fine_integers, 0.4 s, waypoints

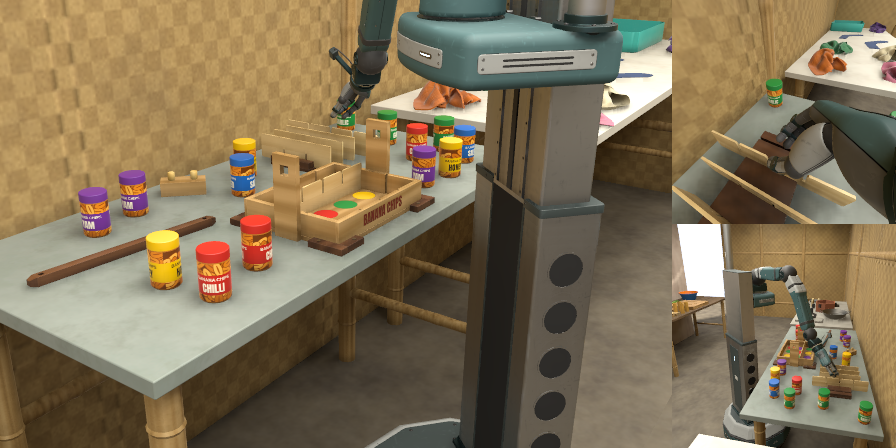R 94 -701 110, 51 -37 -78, -68 -72 -11, 25, tips 15 27 124, 21 67 125, 4 67 125. Base. Camera 543 1178 572, -21 -90 -37, -97 23 -1
9400,-70078,11017,26057,-11008,9803,2505,1519,2660,12425,2082,6665,12501,422,6664,12510,0,0,0

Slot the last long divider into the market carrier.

9322,-70059,5867,25944,-11009,9865,2545,1516,2669,12425,2104,6614,12499,424,6681,12517,23,0,2
